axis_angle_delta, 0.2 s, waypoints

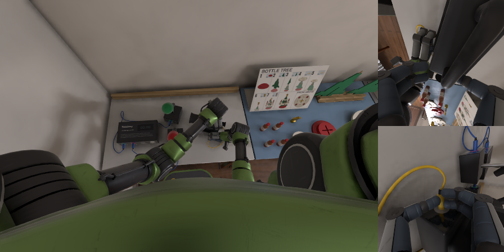R 363 -165 38, 16 77 -62, 15 60 78, 1, tips 0 -9 127, 12 9 132, -12 10 131. L 420 -204 155, -20 -19 -96, 98 -7 -19, 37, tips 0 25 128, 12 -29 130, -12 -29 131. Base. Camera 87 -5 984, 37 -3 -93, -9 -100 0

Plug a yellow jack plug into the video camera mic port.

right position: 0.3 -0.2 0.0; rotation: -0.46 -0.89 -0.08 0.2; gripper: 0.0; thumb: 0.0 1.6 -1.3; index: 0.0 -1.8 -1.3; middle: 0.0 -1.9 -1.2
left position: -0.7 0.4 -1.3; rotation: 0.32 0.94 0.09 1.6; gripper: 4.2; thumb: 0.0 0.5 0.4; index: 0.0 0.1 0.0; middle: 0.0 0.0 0.0
base: 0.0 0.0 0.0
